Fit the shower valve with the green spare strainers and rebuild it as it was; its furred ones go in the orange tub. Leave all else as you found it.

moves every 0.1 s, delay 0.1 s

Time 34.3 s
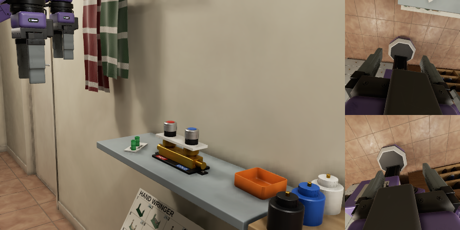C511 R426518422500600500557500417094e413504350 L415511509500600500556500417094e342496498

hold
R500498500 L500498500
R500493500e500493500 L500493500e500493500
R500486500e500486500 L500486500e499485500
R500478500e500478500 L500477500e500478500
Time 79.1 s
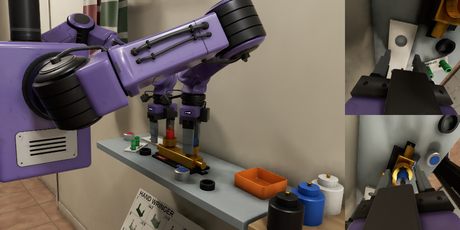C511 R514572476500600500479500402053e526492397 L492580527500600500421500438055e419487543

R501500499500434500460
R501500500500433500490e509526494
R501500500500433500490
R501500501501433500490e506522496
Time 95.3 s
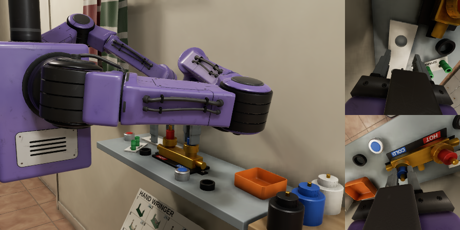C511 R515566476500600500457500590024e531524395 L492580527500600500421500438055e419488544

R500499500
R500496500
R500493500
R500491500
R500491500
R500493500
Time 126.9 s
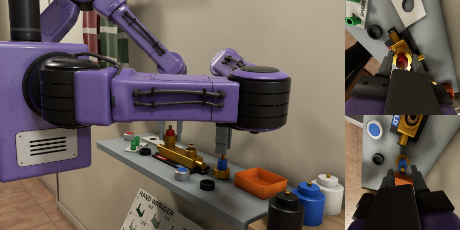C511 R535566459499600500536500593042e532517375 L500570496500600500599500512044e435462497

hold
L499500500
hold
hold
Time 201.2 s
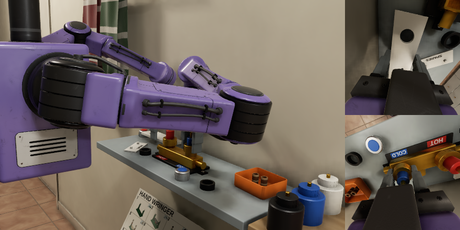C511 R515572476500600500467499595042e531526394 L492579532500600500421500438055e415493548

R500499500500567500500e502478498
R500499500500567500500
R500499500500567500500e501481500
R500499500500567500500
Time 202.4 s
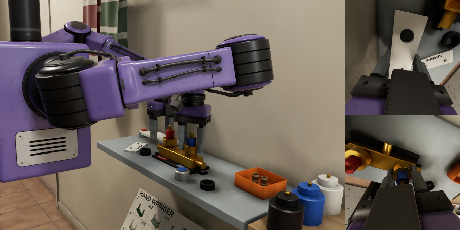C511 R515572476501600500583499444042e530503395 L492579532500600500421500438055e415493548

R500499500500567500500
R500499500500567500500e493477503
R500499500500567500500e493479503
R500499500500567500500
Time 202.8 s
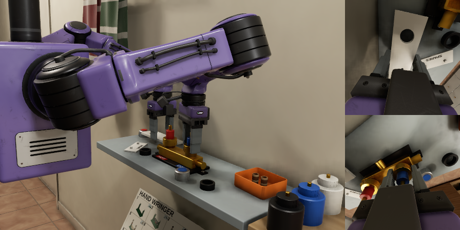C511 R515572476500600500515500401042e527496396 L492579532500600500421500438055e415493548

R500499500500564500500e491479505
R500499500500544500500
R500499500500522500500
hold
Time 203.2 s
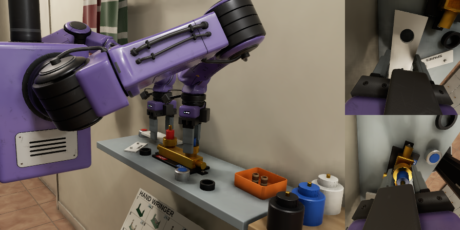C511 R515572476500600500457500410042e525490397 L492579532500600500421500438055e415493548

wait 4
R500498500
hold
hold
R500498500500477500513
R500498500500454500500e507515496
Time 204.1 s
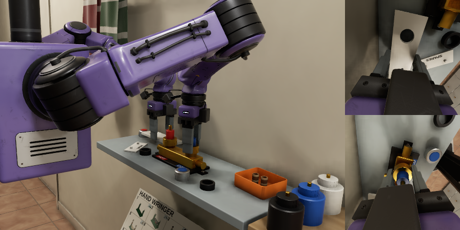C511 R515572476500600500461500408048e525490397 L492579532500600500421500438055e415493548

R499498500500437500500e510523493
R500500499500433500500
R500501500500433500500e508523495
R500501500500433500500
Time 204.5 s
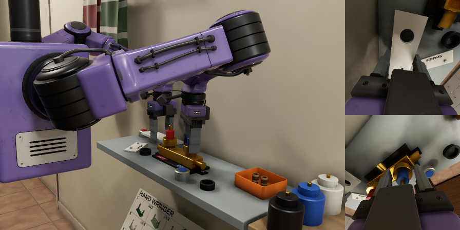C511 R515571476500600500539500408055e528498395 L492579532500600500421500438055e415493548

R499500500500433500500e507525496
R499500499500433500500
R500500499500433500500e505523496
R500500500500433500500
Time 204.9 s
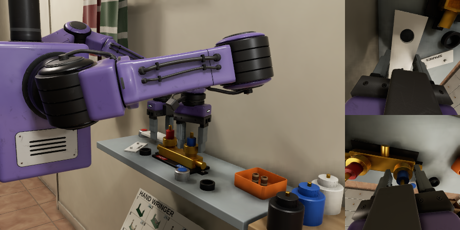C511 R515571476500600500594500467055e530506394 L492579532500600500421500438055e415493548

R500500500500433500500e503522499
R500500500500433500500
R500500500500433500500e502523499
R500500500500433500500
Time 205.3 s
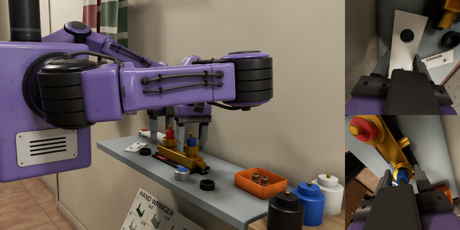C511 R515571476500600500588500548055e531513394 L492579532500600500421500438055e415493548

R500500500500433500500e501522501
R500500500500433500500
R500500500500433500500e499523502
R500500500501433500500
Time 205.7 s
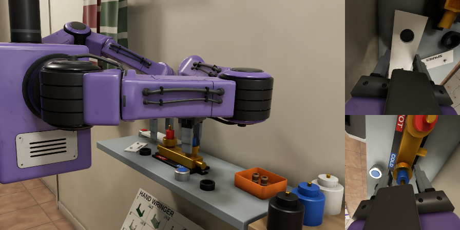C511 R515571476499600500523500597055e531521394 L492579532500600500421500438055e415494548

R499501500501434500500e498523502
R499501499500434499500
R500500500500433499500e497521504
R500499500500433500500
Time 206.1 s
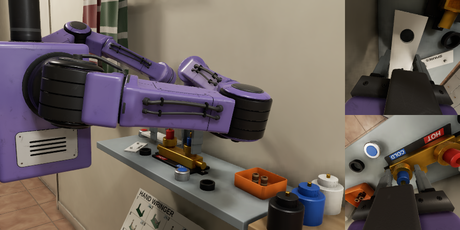C511 R515571476500600500444500583055e531528395 L492579532500600500421500438055e415493548

R500500500500433500500e495524504
R500500500500433500500
R500500500500433500500e494523504
R500500500500433500500
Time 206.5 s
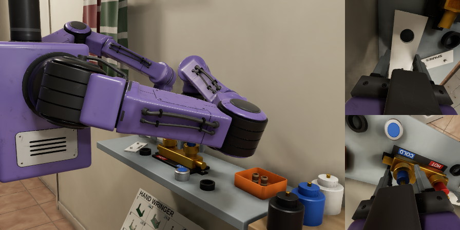C511 R515571476500600500401500514055e529536396 L492579532500600500421500438055e415493548

R499500500500433500500e493522505
R500500500500441500500
R500500500500479500500
R500500500500523500460e503492497
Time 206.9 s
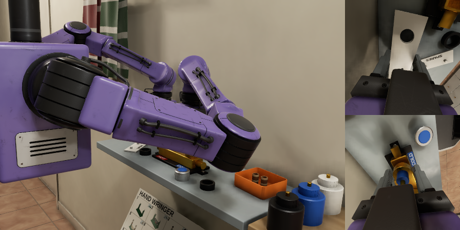C511 R515571476500600500414500449055e527542398 L492579532500600500421500438055e415493548

R500500499500555500460
R500500499500566500460e506481495
R500500499500568500490
R500500499500568500490e505481496
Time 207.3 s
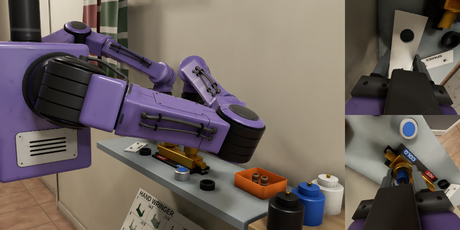C511 R515571476500600500402500519043e529535396 L492579532500600500421500438055e415493548

R500500499500568500490
R499500499500568500500e504479498
R499500500500568500500
R499500500500567500500e503479497
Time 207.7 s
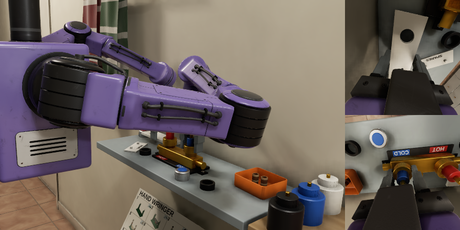C511 R515571476500600500449500586043e531528395 L492579532500600500421500438055e415493548

R499500500500567500500e502481499
R499500500500567500500
R499500500500567500500e501481500
R499500500500567500500
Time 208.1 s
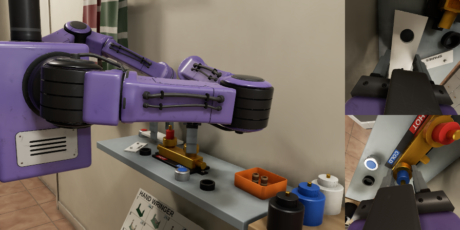C511 R515571476500600500529500596043e531520394 L492579532500600500421500439055e415493548

R499500500500567500500e500480499
R499500500500567500500
R499500500500567500500e499482500
R499500500500567500500
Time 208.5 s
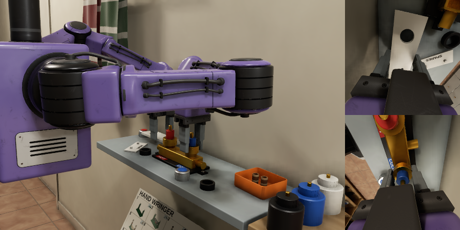C511 R515571476500600500590500543043e531513394 L492579532500600500421500438055e415493548

R500500500500567500500e498481500
R500500500500567500500
R500500500500567500500e496479503
R500500500500567500500e496481502
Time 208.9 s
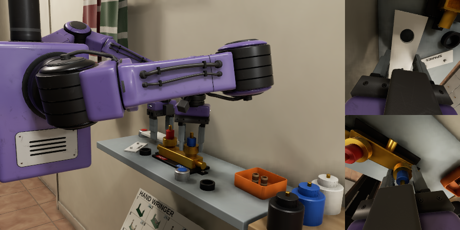C511 R515572476500600500593500462043e530505394 L492579532500600500421500438055e415493548

R500500500500567500500
R500500500500567500500e494479504
R500500500500567500500
R500500500500567500500e493479504
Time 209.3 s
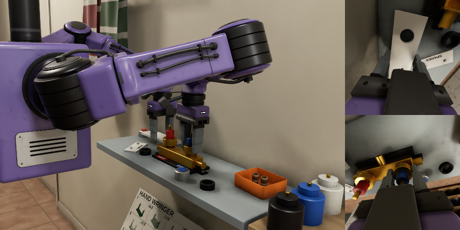C511 R515572476500600500535500406043e528498396 L492579532500600500421500438055e415493548

R500500500500567500500
R500500500500564500500e492480505
R500500500500544500500
R500500500500522500500
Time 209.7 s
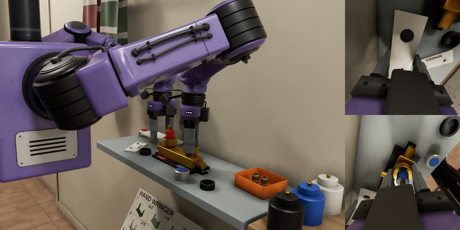C511 R515572476500600500461500408043e525490397 L492579532500600500421500438055e415493548

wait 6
R500501499
hold
hold
R500501499500477500512e504510497
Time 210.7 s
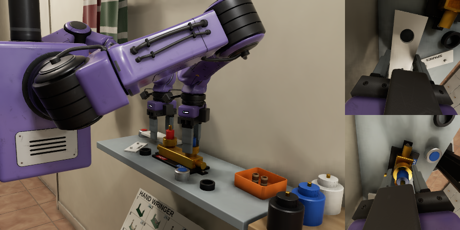C511 R515572476500600500456500410043e525490398 L492579532500600500421500438055e415493548

R500501499500454500500
R500500500500437500500e509522494
R500499500500433500500
R500500500500433500500e509525494
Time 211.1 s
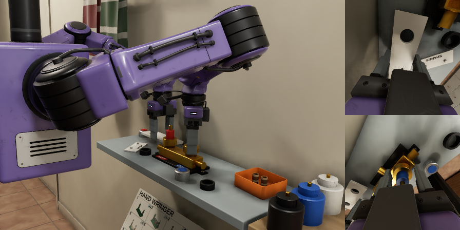C511 R515572476500600500519500402055e527496396 L492579532500600500421500438055e415493548

R500500500500433500500
R500500500500433500500e507525495
R500500500500433500500
R500500500500433500500e505524496
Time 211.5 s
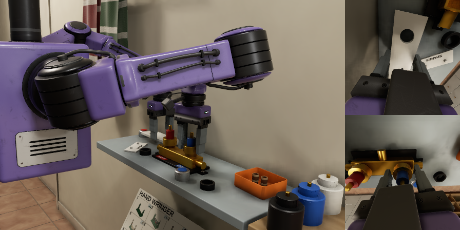C511 R515572476500600500586500448055e530505394 L492579532500600500421500438055e415493548

R500500500500433500500
R500500500500433500500e503521498
R500500500500433500500
R500500500500433500500e502522498
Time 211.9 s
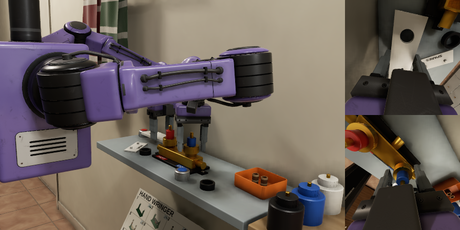C511 R515572476500600500596500529055e531512394 L492579532500600500421500438055e415493548

R500500500500433500500
R500501500500433500500e501522501
R500500500500433500500
R499500500500433500500e499523502
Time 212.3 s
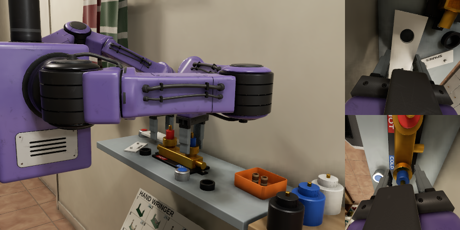C511 R515572476499600500543500590055e531519394 L492579532500600500421500438055e415494548

R499499500500433500500
R500500500501433500500e498523502
R500501500501433500500
R500501500501434500500e497522503
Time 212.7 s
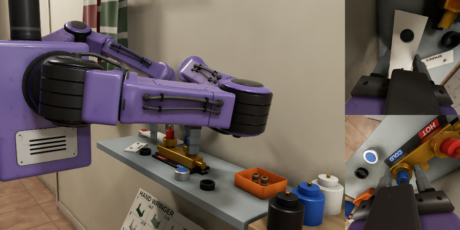C511 R515572476499600500462500593055e531527394 L492579532500600500421500438055e415493548

R500500500500433499500
R500500499500433499500e495523504
R500500500500433500500
R500500500500433500500e494523504
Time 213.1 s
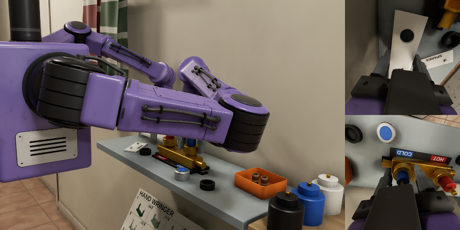C511 R515572476500600500406500534055e529534395 L492579532500600500421500438055e415493548

R500500500500433500500
R500500500500433500500e493522505
R499500500500441500500
R500500499500480500500
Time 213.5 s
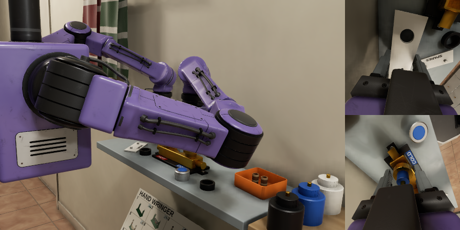C511 R515572476500600500411500455055e527542397 L492579532500600500421500438055e415493548

R500500500500524500460e503492498
R500500500500555500460
R500500500500565500460e506481496
R500500500500567500490
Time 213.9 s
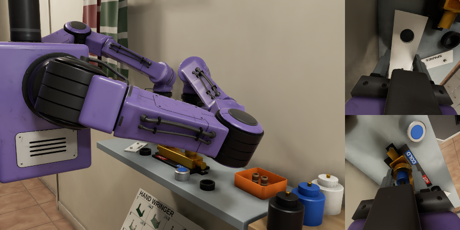C511 R515572476500600500400500498043e529537396 L492579532500600500421500438055e415493548

R500500500500568500490e505480496
R500500500500568500490
R500500500500567500500e504480497
R500500500500567500500
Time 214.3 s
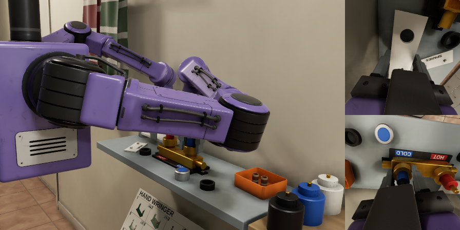C511 R515572476500600500432500573043e530529395 L492579532500600500421500438055e415493548

R500500500500567500500e503480497
R500500500500567500500e502480499
R500500500500567500500e501483500
R500500500500567500500
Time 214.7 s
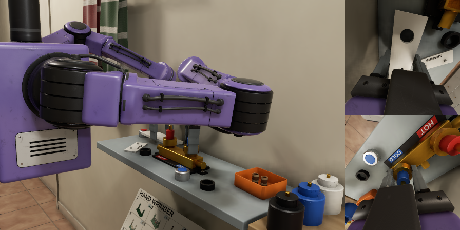C511 R515572476500600500508500600043e531522394 L492579532500600500421500438055e415493548

R500500500500567500500e501481500
R500500500500567500500
R500500500500567500500e499480501
R500500500500567500500e499481500
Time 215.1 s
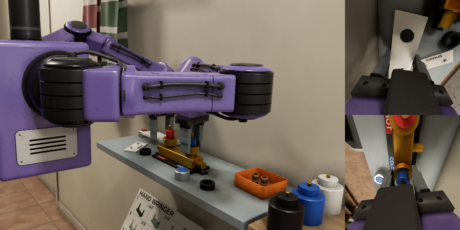C511 R515572476500600500579500561043e531515394 L492579532500600500421500438055e415493548

R500500500500567500500
R500500500500567500500e498480501
R500500500500567500500
R500500499500567500500e497481501
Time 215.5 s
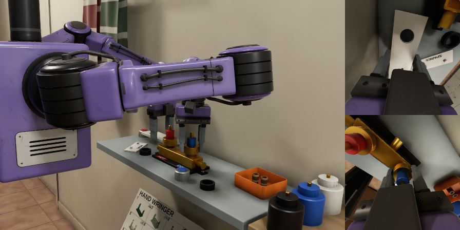C511 R515572476500600500598500482043e531508394 L492579532500600500421500438055e415493548

R500500499500567500500
R500500499500567500500e495480503
R500500500500567500500
R500500500500567500500e494481504
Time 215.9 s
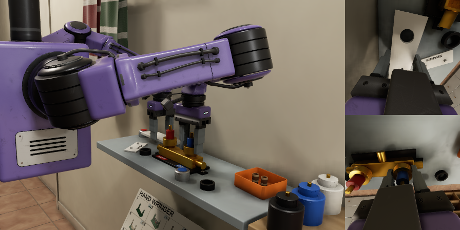C511 R515572476500600500553500415043e529500395 L492579532500600500421500438055e415493548

R499500500500567500500
R499500500500567500500e492479505
R499500500500563500500
R500500500500544500500
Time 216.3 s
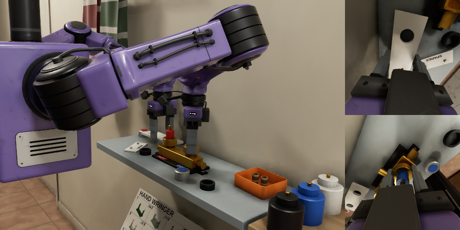C511 R515572476500600500474500403043e526492397 L492579532500600500421500438055e415493548

R500500500500522500500e497494501
hold
hold
hold
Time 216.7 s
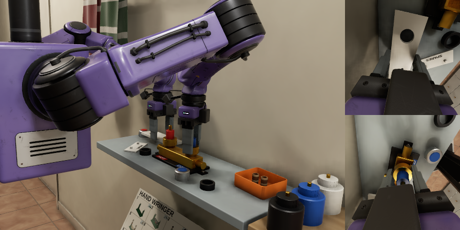C511 R515572476500600500456500410043e525490398 L492579532500600500421500438055e415493548

R500500500500477500512
R499500500500455500500e507515496
R500500500500438500500
R500500499500435500500e510525493
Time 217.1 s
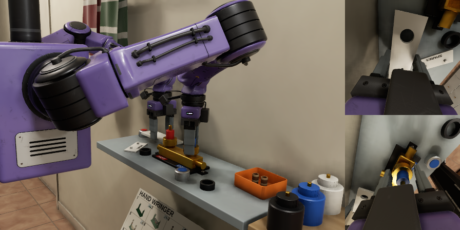C511 R515572476500600500498500400055e527494397 L492579532500600500421500438055e415493548

R500500499500435500500
R500500500500435500500e507523496
R500500500500435500500e506523497
R500500500500435500500
